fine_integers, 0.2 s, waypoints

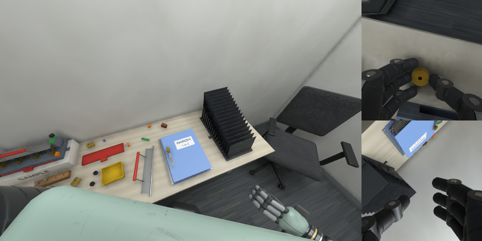R 271 -275 240, 68 69 -26, -41 65 64, 32, tips 0 -26 145, 23 23 147, 0 24 147, -23 24 146. L -15 627 20, 4 -5 -100, -62 78 -7, 21, tips 0 18 145, 23 -13 146, 0 -21 147, -23 -12 145. Base. Head 10 50. Camera 126 14 796, 63 11 -77, 17 -98 0
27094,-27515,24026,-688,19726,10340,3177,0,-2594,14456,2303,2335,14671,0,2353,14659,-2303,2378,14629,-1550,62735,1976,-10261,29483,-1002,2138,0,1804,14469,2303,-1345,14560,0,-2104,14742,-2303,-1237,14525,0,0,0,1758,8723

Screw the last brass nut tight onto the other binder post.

27091,-27508,24026,-680,19736,10344,3191,0,-2561,14450,2303,2310,14644,0,2304,14699,-2303,2387,14623,-1556,62745,2058,-10261,29483,-1004,611,0,1481,14400,2303,-1493,14616,0,-1201,14462,-2303,-1388,14579,1,-11,1,1756,8720
